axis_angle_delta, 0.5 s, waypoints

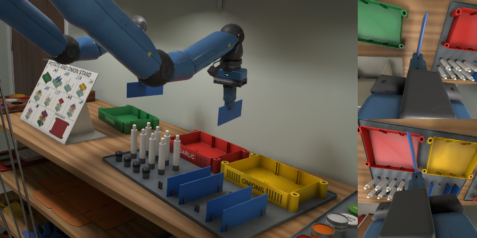R 705 -212 232, 14 3 -99, 19 -98 0, 3. L 704 218 232, 14 -4 -99, -18 -98 2, 3. Base. Camera -316 -960 527, 70 66 -27, 70 -71 6

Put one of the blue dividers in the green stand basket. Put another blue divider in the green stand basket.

right position: 0.0 -0.1 0.0; rotation: 0.78 -0.62 -0.06 0.1; gripper: 0.0
left position: 0.0 -0.1 0.1; rotation: 0.49 -0.38 0.78 0.1; gripper: 0.0
base: 4.9 13.3 0.0
